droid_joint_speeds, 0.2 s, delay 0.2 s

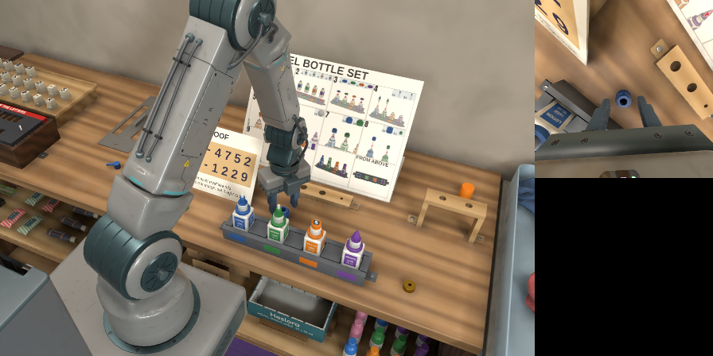R joints 16 34 5 126 -7 21 -57, 454 -80 36, 1 0 -100, 79 -62 1, 46. Torso joints 527. Base. Camera -251 -364 832, 66 31 -68, 42 -91 0

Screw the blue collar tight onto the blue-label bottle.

[0.00, 0.05, -0.01, -0.01, -0.01, -0.04, 0.00, 0.58, 0.000, 0.000, 0.000, 0.00]
